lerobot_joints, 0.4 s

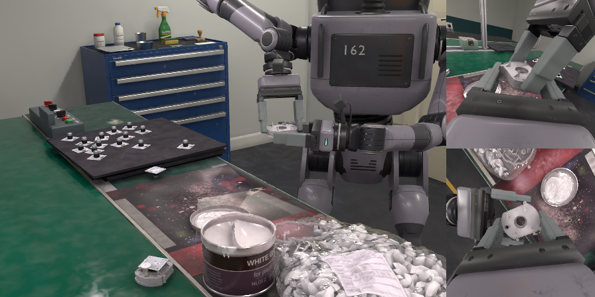R joints -47 141 44 109 -77 50 39, 489 -204 958, 35 12 -93, 34 -94 1, 74. L joints 43 -12 -37 60 -79 50 -77, 491 -204 946, 2 -100 4, -100 -2 1, 77. Torso joints 320. Camera 1697 -38 1311, -92 -24 -32, -24 97 -3
{"right_j1.pos": -46.6, "right_j2.pos": 141.1, "right_j3.pos": 44.0, "right_j4.pos": 109.4, "right_j5.pos": -77.2, "right_j6.pos": 49.8, "right_j7.pos": 39.4, "right_grip.pos": 79, "left_j1.pos": 43.3, "left_j2.pos": -11.9, "left_j3.pos": -37.1, "left_j4.pos": 60.0, "left_j5.pos": -79.3, "left_j6.pos": 50.2, "left_j7.pos": -76.6, "left_grip.pos": 82, "t1.pos": 320.0}

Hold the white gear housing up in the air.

{"right_j1.pos": -46.7, "right_j2.pos": 141.4, "right_j3.pos": 44.1, "right_j4.pos": 109.1, "right_j5.pos": -76.7, "right_j6.pos": 50.3, "right_j7.pos": 39.0, "right_grip.pos": 91, "left_j1.pos": 43.2, "left_j2.pos": -11.8, "left_j3.pos": -37.2, "left_j4.pos": 60.2, "left_j5.pos": -79.3, "left_j6.pos": 50.0, "left_j7.pos": -76.4, "left_grip.pos": 73, "t1.pos": 320.1}
